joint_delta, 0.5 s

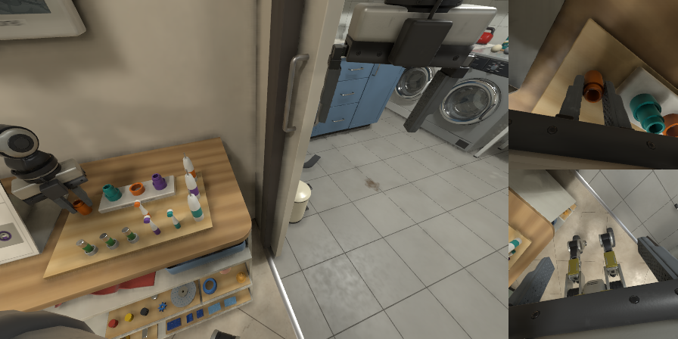R joints 129 28 -102 97 -55 93 -114, 394 -88 1169, 0 0 -100, 0 -100 0, 110. L joints 8 104 -39 98 101 -58 54, 305 537 884, 0 0 -100, 81 -58 0, 25. Torso joints 426. Base. Camera 120 18 1302, 70 15 -70, 21 -98 0

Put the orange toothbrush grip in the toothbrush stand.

R499500500500499499500500 L515534596537526398494477 B500500500
